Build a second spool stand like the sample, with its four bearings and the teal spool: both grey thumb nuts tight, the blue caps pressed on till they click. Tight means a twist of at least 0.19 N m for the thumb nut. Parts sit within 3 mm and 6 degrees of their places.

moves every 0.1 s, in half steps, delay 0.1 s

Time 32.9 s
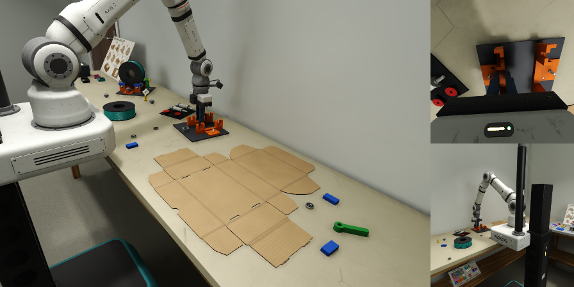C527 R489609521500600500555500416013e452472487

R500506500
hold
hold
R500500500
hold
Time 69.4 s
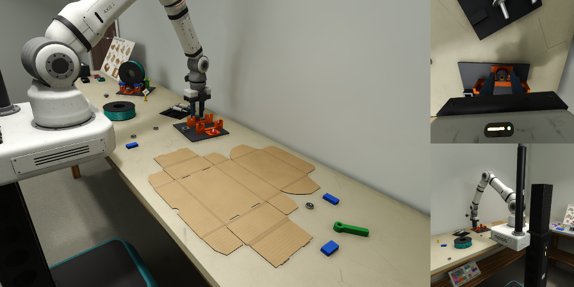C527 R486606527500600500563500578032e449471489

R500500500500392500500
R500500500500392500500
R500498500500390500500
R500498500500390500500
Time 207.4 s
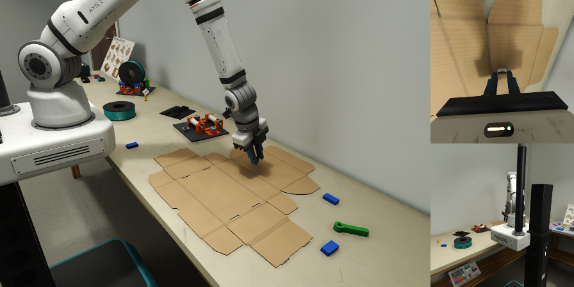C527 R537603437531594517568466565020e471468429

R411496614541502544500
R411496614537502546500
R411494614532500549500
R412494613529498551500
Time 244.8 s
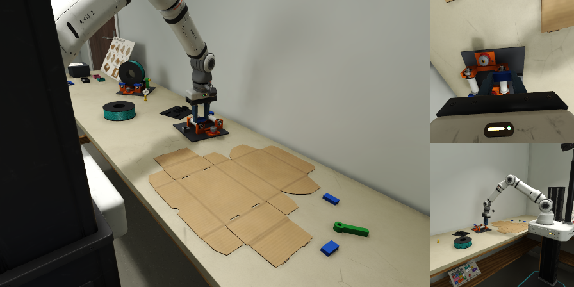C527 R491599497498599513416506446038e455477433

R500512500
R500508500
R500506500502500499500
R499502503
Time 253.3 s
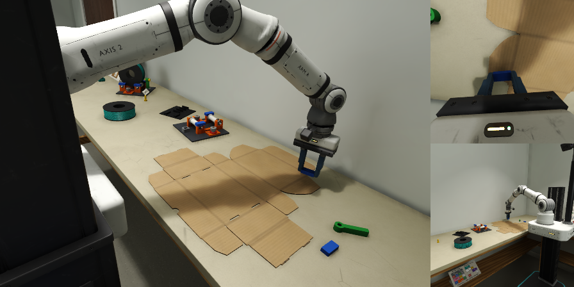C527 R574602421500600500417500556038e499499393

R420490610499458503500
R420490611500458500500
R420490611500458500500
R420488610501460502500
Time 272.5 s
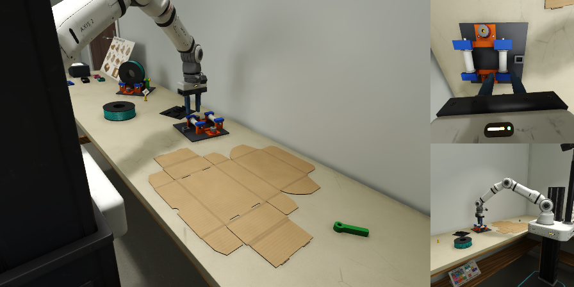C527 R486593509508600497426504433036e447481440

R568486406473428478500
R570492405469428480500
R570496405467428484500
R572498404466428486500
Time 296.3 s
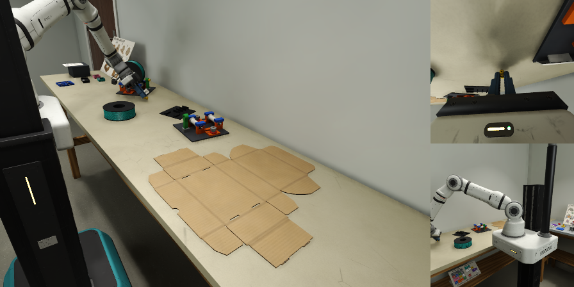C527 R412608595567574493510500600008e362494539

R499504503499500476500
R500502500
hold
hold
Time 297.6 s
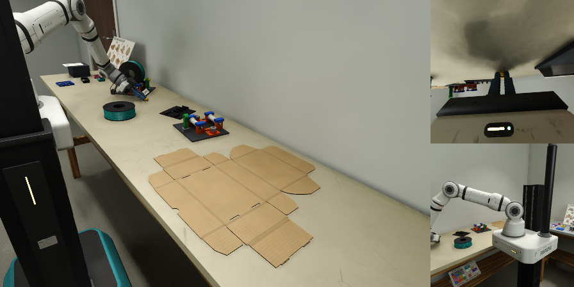C527 R412611595580559492510500599008e357503543

hold
hold
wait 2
R500500500500500500520
hold
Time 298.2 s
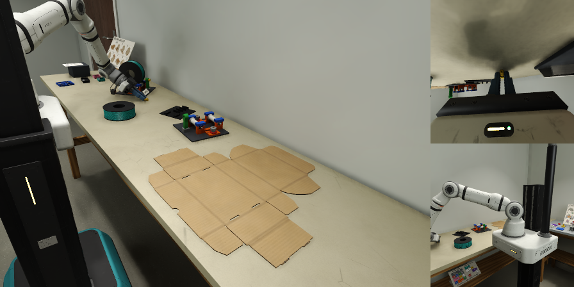C527 R412611595580559492510500600008e357503543

hold
hold
hold
hold
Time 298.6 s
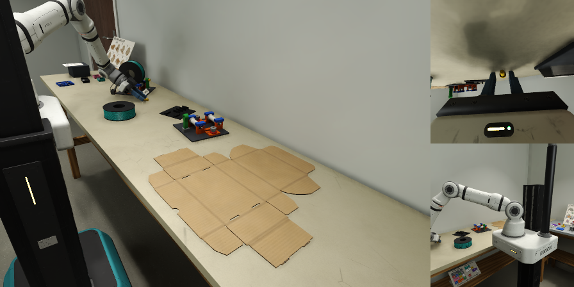C527 R412611595580559492510500600028e357503543

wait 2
R504484498501500506500
R506470499501500515500
R512472498503502537500
R516488496505500556500
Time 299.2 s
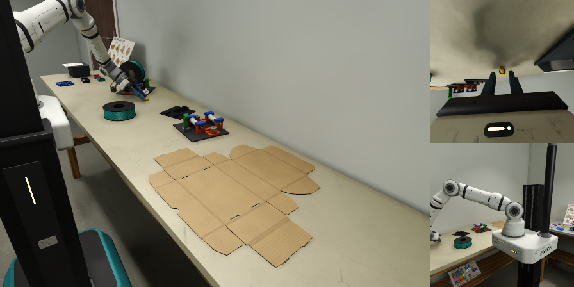C527 R412608595577563492510500600028e358499541

R521494498507500569500
R519494497507500573500
R512496501508500572500
R505498502509500570500
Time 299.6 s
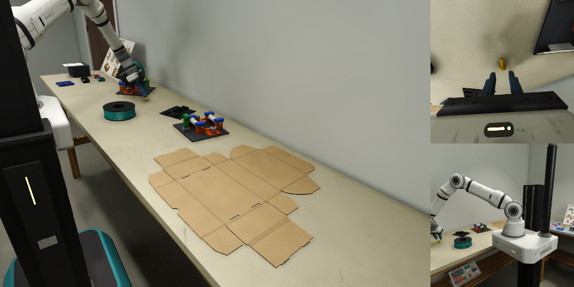C527 R416606594543590495510501599028e371488534

R501498502508500559500
R501496502505500545500
R499498503502498526500
R498500501
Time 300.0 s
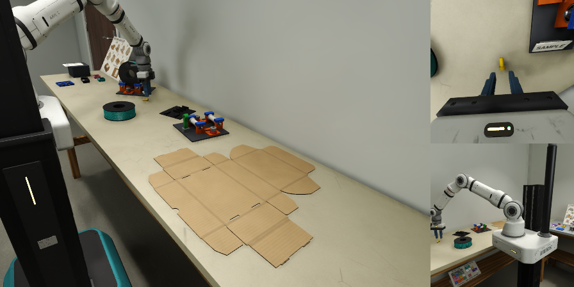C527 R417605594504600500511500599028e384488529

hold
hold
hold
hold
hold
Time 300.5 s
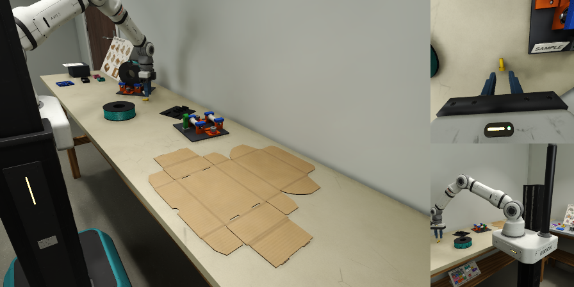C527 R417605595500600500510500600028e385489529

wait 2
R502516499
R501534497500498500500
R502540499
R500532500
R500520500
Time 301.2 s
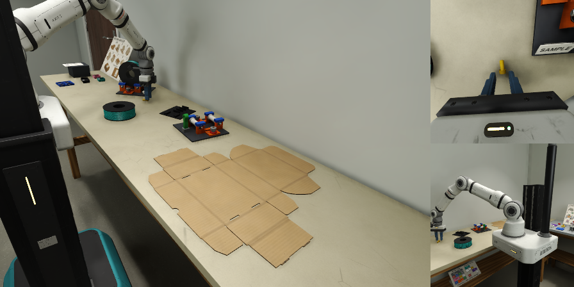C527 R417611594500600500509500600028e386492531

hold
hold
R500498500500500500472
hold
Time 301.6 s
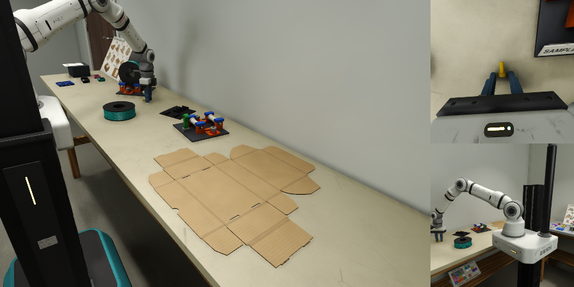C527 R417613594500600500509500600028e386494531

hold
hold
hold
hold
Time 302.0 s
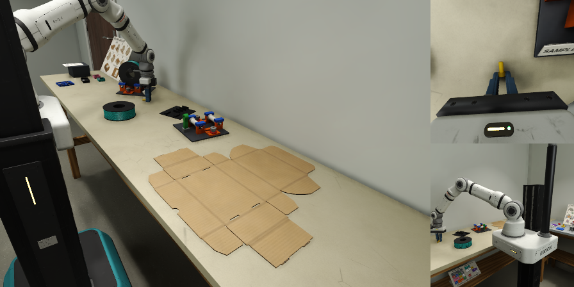C527 R417613594500600500509500600014e386494531

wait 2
R500478500
R501456497
R504438491502506499500
R510436477500514500500
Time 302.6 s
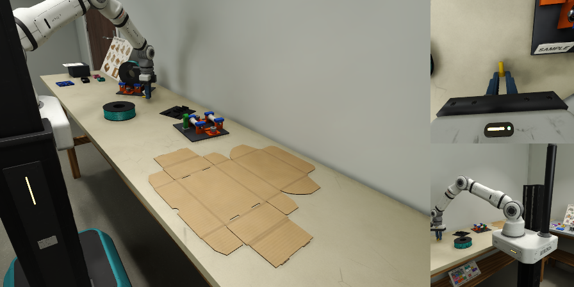C527 R417607594500600500509500600014e385491530

R524430451500534500500
R535428425500552500500
R548434405502566499500
R551444394499574498500
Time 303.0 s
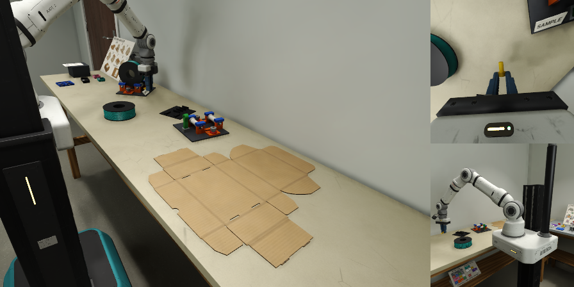C527 R422593583501600501536499593014e386477522

R554456388500580500500
R555462385500580500500
R555470385502580499500
R555476385502580499500
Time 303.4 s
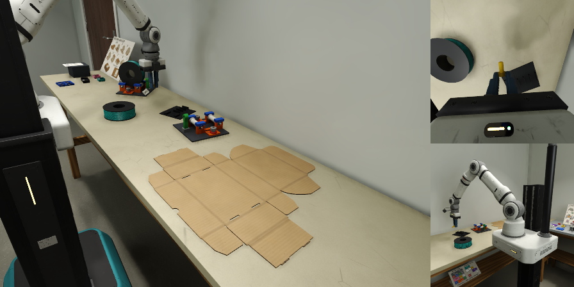C527 R433584560502600502580498560014e390464507

R555482385502582499500
R557484385502582499500
R555486385503582501500
R556486387503580501500
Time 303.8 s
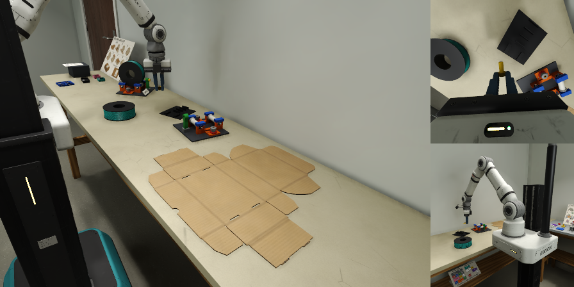C527 R445581536504600503600496505014e393456493

R556488387503580501500
R554488386503580501500
R551490394503574501500
R546496406503566501500
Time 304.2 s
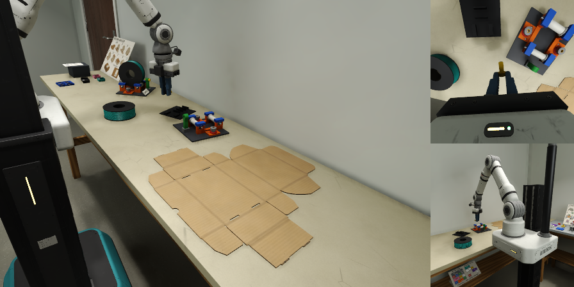C527 R456578513504600504587498450014e397452480

R538512426502554499500
R530530441502542499500
R522558452502532499500
R518578461502526499500
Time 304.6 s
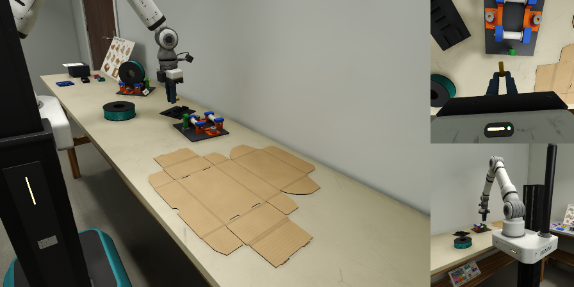C527 R463582498506600504563500422014e402453472

R510576477500518500500
R506556490500508500500
R502528499
R500510500
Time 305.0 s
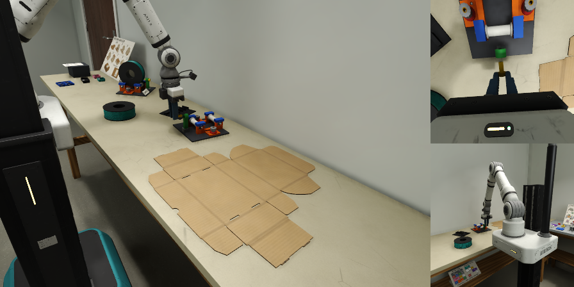C527 R465595494506600504554500416014e411460473

hold
hold
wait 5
R505498502498502501500
R508498503499502503500
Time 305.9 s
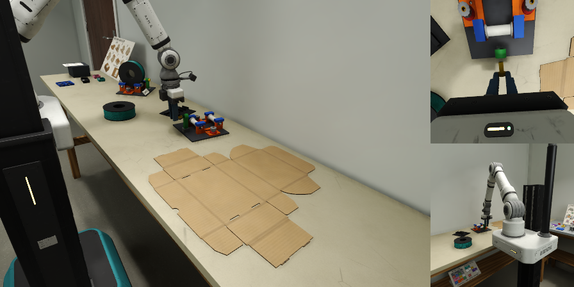C527 R465596494506600504555500416014e412461473

hold
R503500501
hold
hold
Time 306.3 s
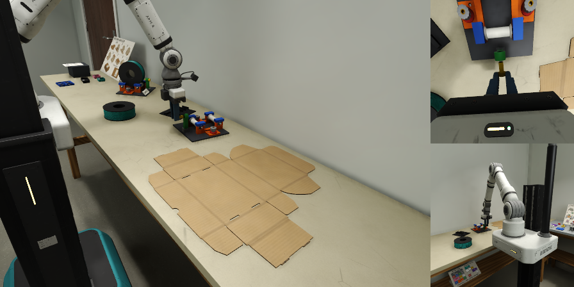C527 R466596494505600504554500416014e413461473

R503500501
R505498504
R507500505
R508500507
R507500505
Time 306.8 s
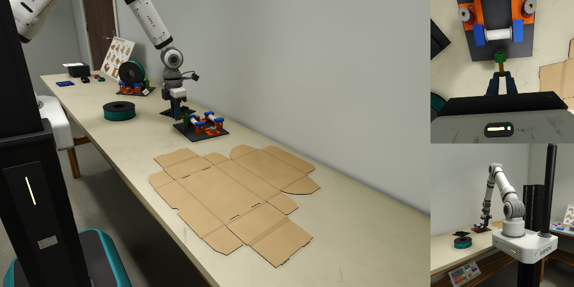C527 R467596495505600503554500416014e413462473

R508498507
R510500506501500497500
R513502507502500495500
R513502507503500494500
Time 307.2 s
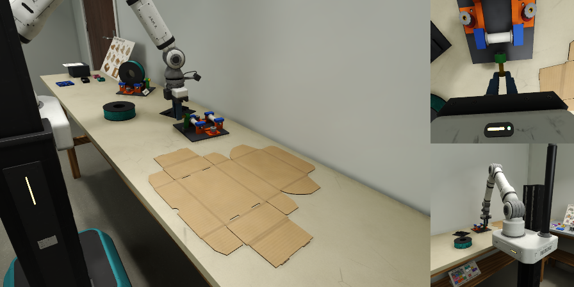C527 R469596496505600503554500416014e414463474

R510502506504500495500
R508502507503500496500
R511502508503500496500
R508502507503500496500
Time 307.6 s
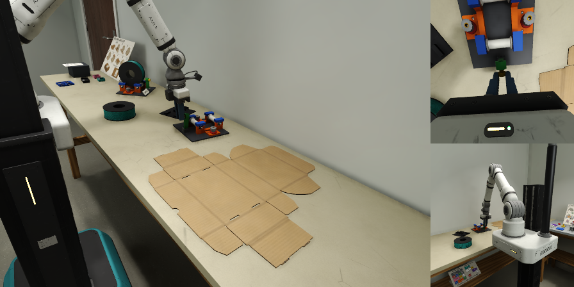C527 R471596497509599506554500416014e414463474

hold
hold
hold
R500500500500500500513
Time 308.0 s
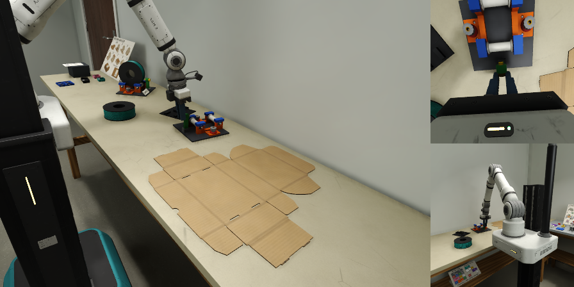C527 R472597498510599507554500416014e414464474

hold
hold
hold
hold
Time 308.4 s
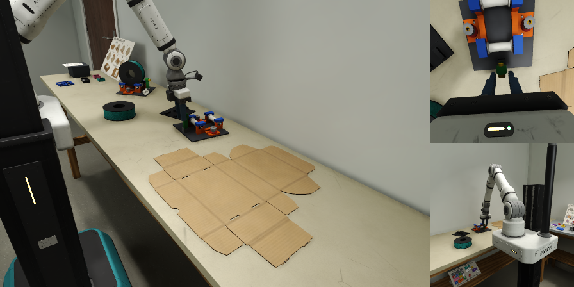C527 R472597498510599507554500416027e414464474

hold
R496478497
R492458497500498500540
R486450503498494501540
R475460513497488499540
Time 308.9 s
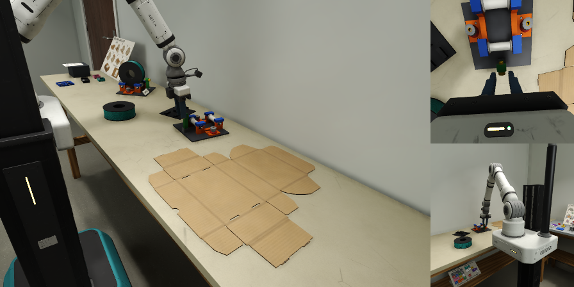C527 R471593498510599507554500416027e412461473

R454474533496472500540
R431484549494458501500
R413492566492444502500
R403500573492438502500
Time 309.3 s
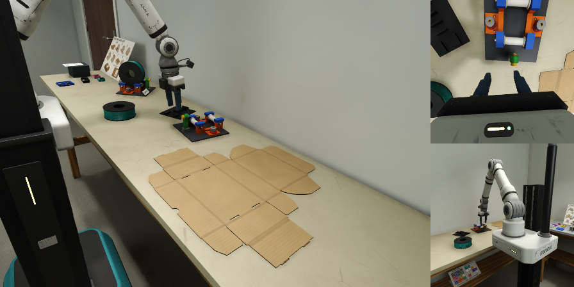C527 R463586503509599506569498427054e404456476

R398506576492434502500
R395508575495434503500
R398510576495436503500
R398510576495436503500
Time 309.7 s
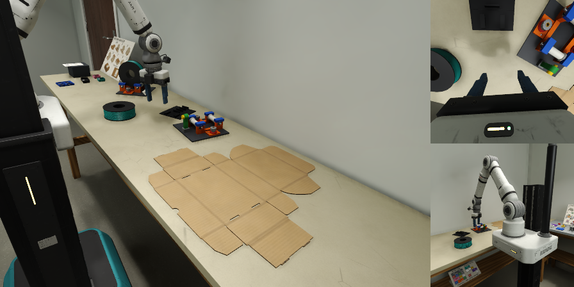C527 R442587519506600503594496465067e395453485

R398514576496434505500
R397516574496436505500
R404522571496440505500
R413524566497444504500
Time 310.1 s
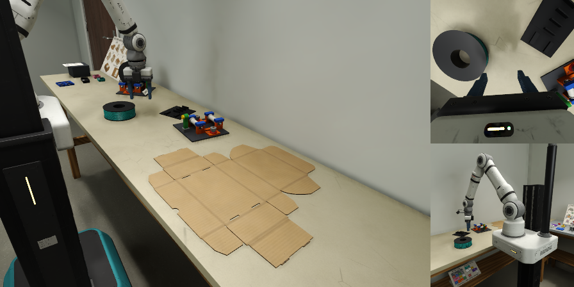C527 R418590536503600501599497517067e384454498

R434526550500458504500
R456526532500472504500
R481516515499486503500
R494506505
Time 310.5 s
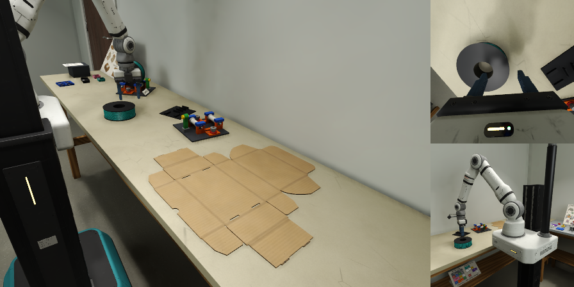C527 R407595545500600500591500542067e381457504

hold
hold
hold
hold
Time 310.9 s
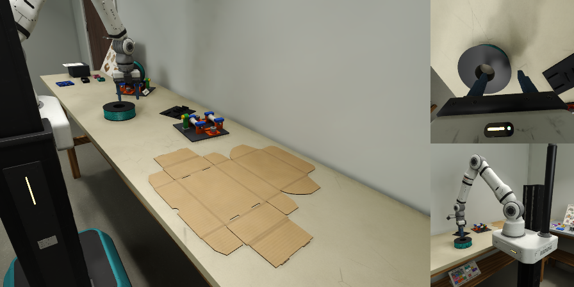C527 R406596546500600500590500543067e381458505

R500500500
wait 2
R503516496
R503534494
R503546494
R501546497
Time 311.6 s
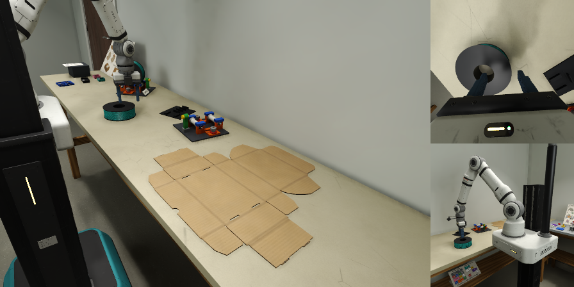C527 R406599545500600500590500543067e382460506

R499546498
R500544500
R500540500
R500534500
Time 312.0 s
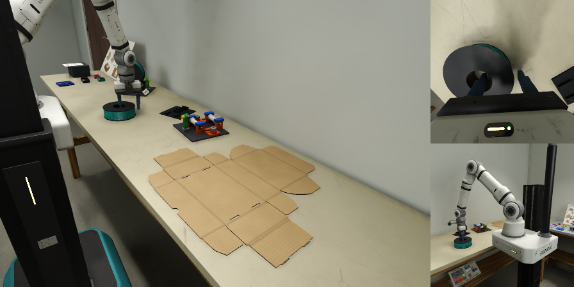C527 R406609545500600500590500543067e385466511

R499520498
hold
hold
R500500500500500500460
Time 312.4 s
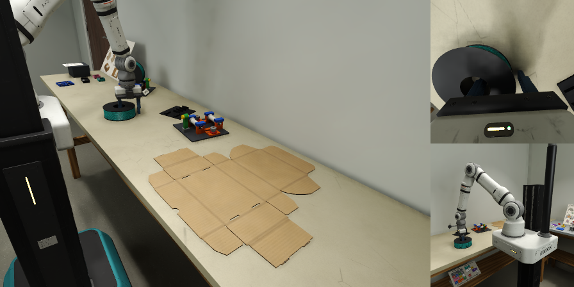C527 R406613545500600500590500543067e387469514

R500500500500500500460
R500500500500500500460
R500500500500500500460
R500500500500500500460
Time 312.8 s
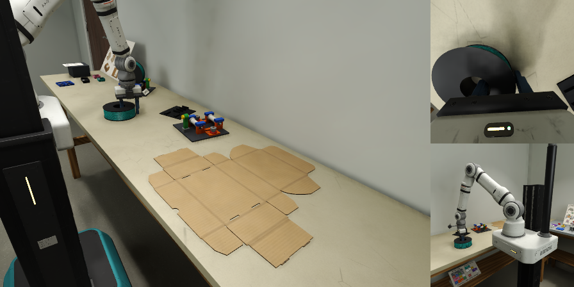C527 R406613545500600500590500543049e387469514

R500500500500500500490
R500500500500500500490
R500500500500500500490
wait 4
R500478500
R502456499
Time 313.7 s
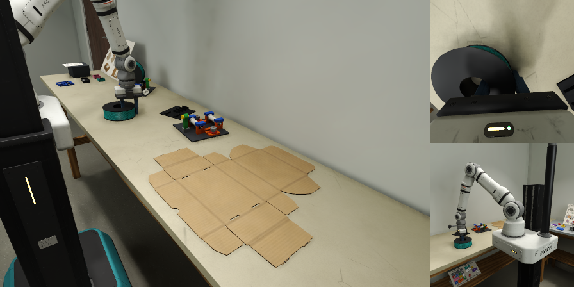C527 R406613545500600500590500543045e387469514

R507438496497504499500
R518432491491512496500
R546426480480528488500
R574422468470542477500
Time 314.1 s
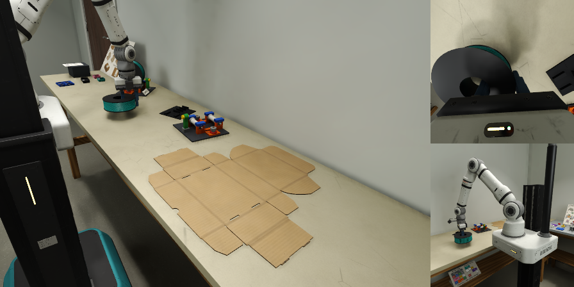C527 R409601543503600496592499538045e384462508

R593424458466554466500
R601430456464558458500
R605436454466558452500
R605442454469556449500
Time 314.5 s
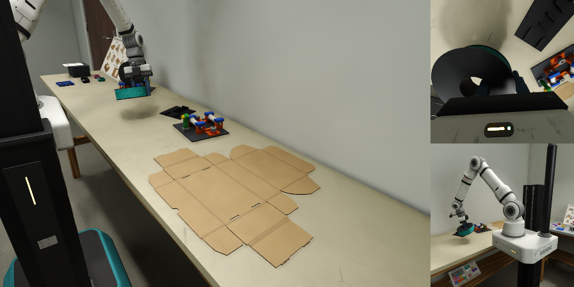C527 R428587535521593469598480504045e383459505

R607448453470554443500
R605452454473550440500
R605454454477546435500
R604454453480542431500
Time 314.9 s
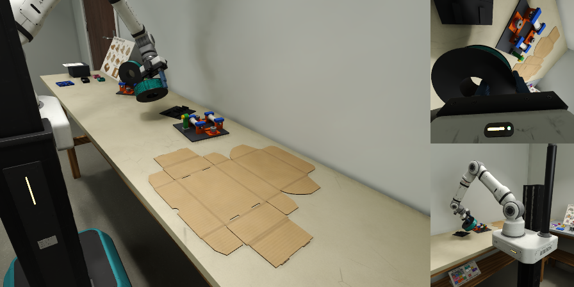C527 R449576526538572442578441478045e389465508

R604456453481536429500
R605462454483532428500
R605468454485526424500
R604474453487520423500
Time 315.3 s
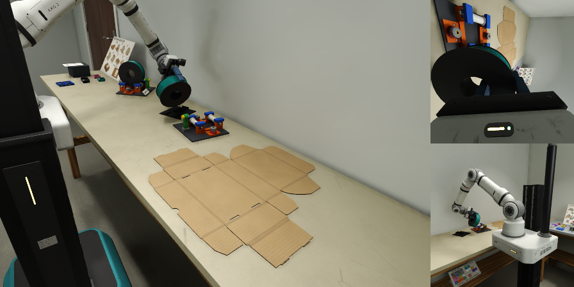C527 R471568516550541423532409473045e398475512

R599484455486514426500
R590494460489510431500
R566510470491504448500
R542520481494500467500
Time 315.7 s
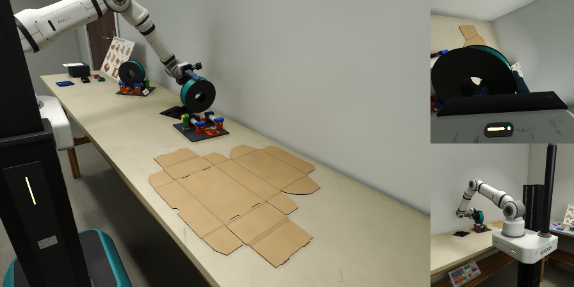C527 R492567507554505416478405480045e414495512

R519516493496500484500
R505506497499500494500
hold
hold
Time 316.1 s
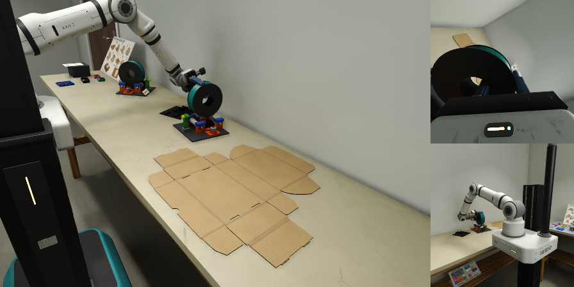C527 R494569506554500416471406481045e416500513

hold
hold
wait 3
R500500500
R502504499
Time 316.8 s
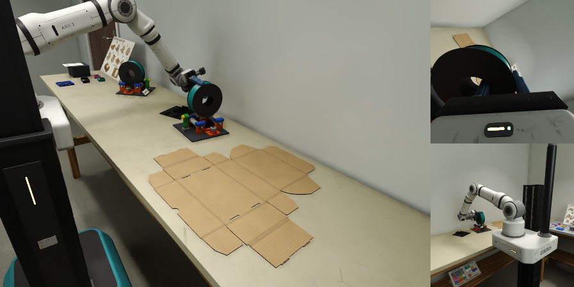C527 R494569506554500416472406481045e416500513

R502508499
R502510499
R502508499
R502506499502500499500
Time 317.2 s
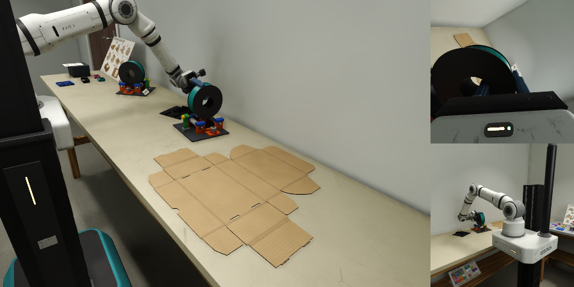C527 R494571505554500416472406481045e416502513

R500506500
R500506500
R500506500
R500506500
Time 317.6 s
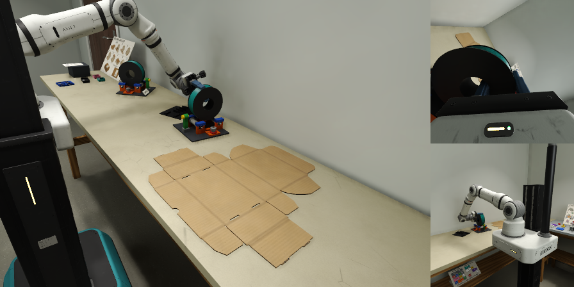C527 R495573505554501416472406481045e417503513

R497508499
R497508499
R500508500
R500508500
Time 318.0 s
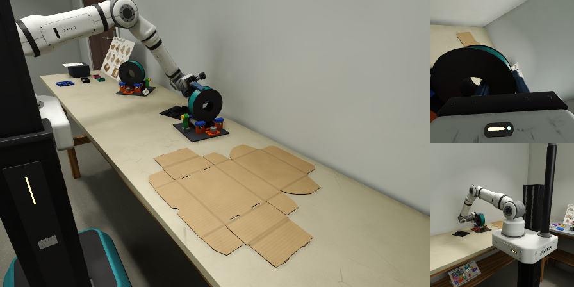C527 R495575505554501416471406481045e417504513

R500510500
R499508498
R500506500
hold
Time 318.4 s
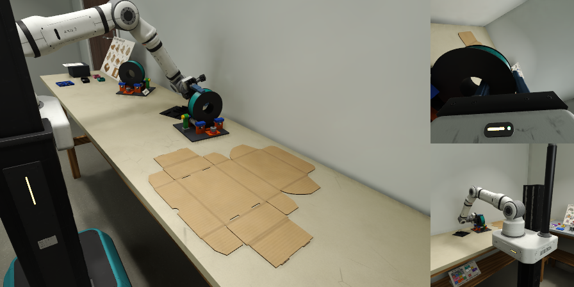C527 R495577505554501416471406481045e417506514

hold
R500498500
hold
hold
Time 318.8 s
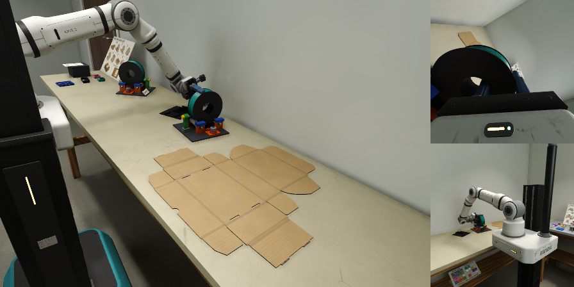C527 R495577505554500416471406481045e417506514

hold
hold
hold
R499500498500500500514
hold
